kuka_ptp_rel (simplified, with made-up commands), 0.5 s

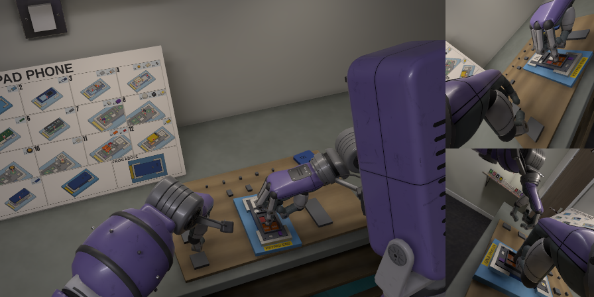R joints 126 47 -86 122 96 -35 -6, 458 37 38, 8 36 -93, 19 91 37, 0, tips 21 44 80, 17 48 124, 6 44 75, -10 40 67. L joints 144 73 -92 131 86 -63 28, 466 183 44, 0 0 -100, -83 55 0, 6, tips 17 -32 107, 18 -62 108, 6 -44 74, -10 -40 66. Torso joints 240. Base. Camera -103 397 761, 71 -32 -63, -41 -91 0

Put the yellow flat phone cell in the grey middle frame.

R: PTP_REL {A1 2.13, A2 -0.34, A3 2.37, A4 -0.37, A5 2.66, A6 -2.57, A7 0.76}
L: GRIP(6.1)
